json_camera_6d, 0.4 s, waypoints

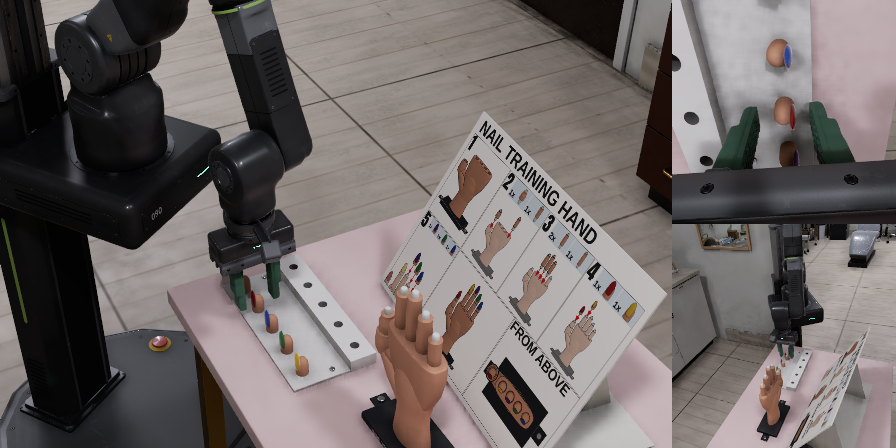R -113 100 1515, 3 79 62, -88 31 -35, 41. Camera 1018, 0 -80 -60
{"arm": {"position": [-0.113, 0.100, 1.515], "rotation": [0.466, 0.536, -0.704, -0.884, 0.309, -0.351], "gripper": 0.041}}

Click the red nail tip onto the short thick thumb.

{"arm": {"position": [-0.113, 0.110, 1.522], "rotation": [0.466, 0.530, -0.708, -0.884, 0.312, -0.348], "gripper": 0.041}}
